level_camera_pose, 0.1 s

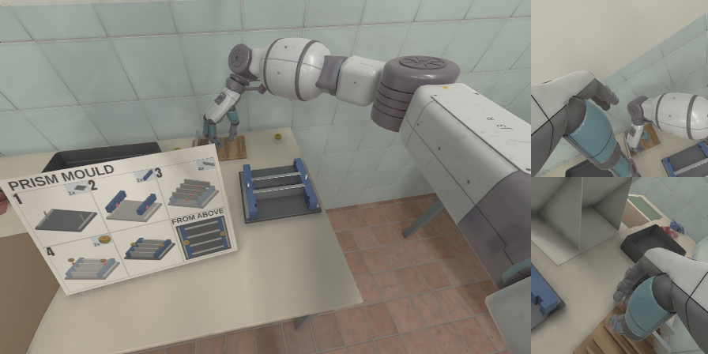R -143 468 588, 1 100 -1, -86 0 -52, 25, tips 21 36 153, 30 80 155, 6 81 154. L -36 -13 463, 0 100 0, 20 0 -98, 119, tips 22 14 152, 30 -130 154, 6 -130 154. Base. Head -11 49. Camera 575, 0 75 66, 100 0 0
R464617397501600499414500448025t500500500i500500500m500500500 L491497366500600500520500402119t500500500i500500500m500500500 B500500500 E500500

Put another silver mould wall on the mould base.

R457618403500600499408500462025
